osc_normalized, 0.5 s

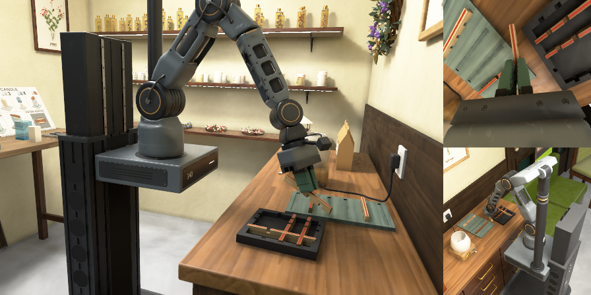R 512 -59 907, 38 -12 -92, -53 -84 -11, 7. Base. Camera 558 -862 1156, -32 93 -20, 94 34 3

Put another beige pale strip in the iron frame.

[-0.127, -0.228, 0.008, -0.118, -0.282, 0.425, 1.00, 0.000, 0.000, 0.000]
